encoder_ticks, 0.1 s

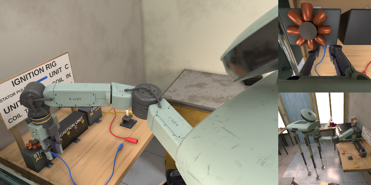R joints 17 101 -85 75 -80 98 37, 784 220 55, -1 0 -100, 39 -92 0, 27. Torso joints 605. Camera 64 336 648, 70 -52 -49, -62 -78 -6
2238,3199,1085,2901,1133,3167,2465,27,605

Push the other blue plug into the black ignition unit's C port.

2255,3212,1097,2924,1139,3167,2485,30,605
